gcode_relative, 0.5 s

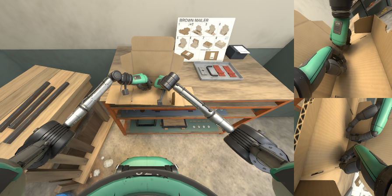R 555 -116 22, 36 -54 -76, 61 76 -25, 0, tips 14 37 123, 21 50 124, 4 51 123, -12 52 121, -28 51 109. L 557 1 20, 15 -32 -93, -32 88 -36, 8, tips 13 -38 123, 21 -61 125, 4 -61 125, -13 -62 122, -24 -62 109. Base. Head 0 46. Camera 133 1 495, 59 0 -81, 0 -100 0

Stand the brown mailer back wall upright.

T1 G91 G1 X-0.2 Y-0.3 Z-8.6 A0.0 B-0.3 C-0.3 S0.0
T1 M100 (ring) 0.0 -1.7 -1.0
T2 G91 G1 X0.0 Y0.0 Z0.0 A0.0 B0.0 C0.0 S2.1
T2 M100 (thumb) -2.3 -20.0 -4.1
T2 M100 (index) -0.2 4.6 -0.9
T2 M100 (middle) 0.0 1.8 -1.0
